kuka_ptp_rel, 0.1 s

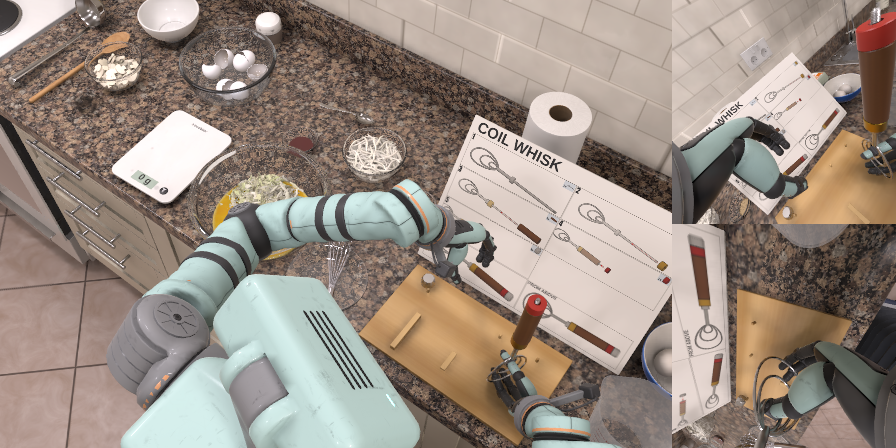R joints 59 63 -90 123 29 -31 -118, 413 -84 89, 56 82 -9, -5 -8 -100, 42, tips 14 13 105, 19 72 106, 4 64 107. L joints 56 31 -36 116 83 -113 94, 451 22 238, -6 -22 -97, -96 28 -1, 41, tips 13 -12 104, 18 -66 105, 4 -67 106. Torso joints 370. Base. Camera -136 -192 1197, 45 37 -81, 61 -79 -2

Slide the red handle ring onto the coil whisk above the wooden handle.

R: PTP_REL {A1 0.94, A2 -1.63, A3 -0.22, A4 -1.00, A5 0.98, A6 -0.80, A7 0.36}
R: GRIP(26.6)
L: PTP_REL {A1 -2.30, A2 1.36, A3 0.48, A4 -0.72, A5 -1.98, A6 2.36, A7 -5.39}
